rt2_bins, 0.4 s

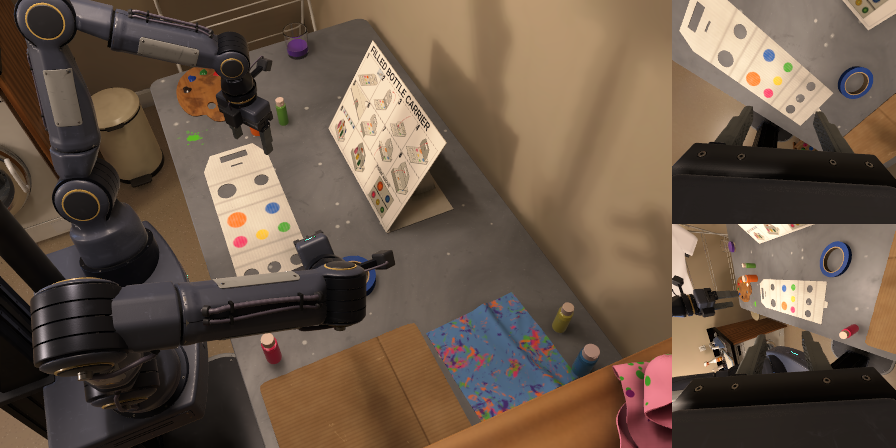R 408 -166 425, 3 75 -66, 6 -66 -75, 45. L 409 238 334, -1 0 -100, 52 -85 0, 78. Base. Camera 298 -717 1250, 17 58 -80, 93 -37 -8

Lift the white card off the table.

0 133 139 122 212 122 133 151 123 165 58 129 128 206 74 128 128 128
